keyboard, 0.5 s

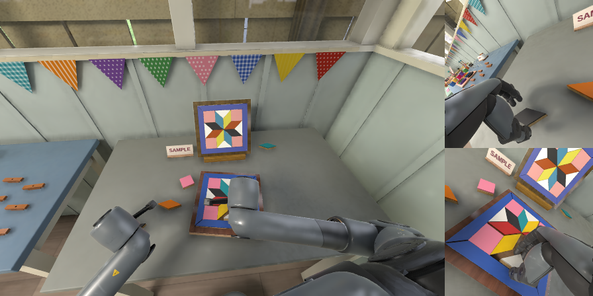R 40 577 267, -1 96 -28, 7 28 96, 25, tips 17 25 124, 25 66 125, 6 67 124, -13 41 61. L -314 580 222, 0 100 0, 82 0 -57, 53, tips 16 -12 123, 27 -82 125, 6 -82 125, -13 -40 67. Base. Camera 624, 0 69 72, 100 0 0

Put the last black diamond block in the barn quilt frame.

R> r1 thumb 0 -5 1 index 0 4 0 middle 0 2 0 L> a2 f21 s1 q1 x24 thumb 0 -12 0 index -1 13 0 middle 0 13 0
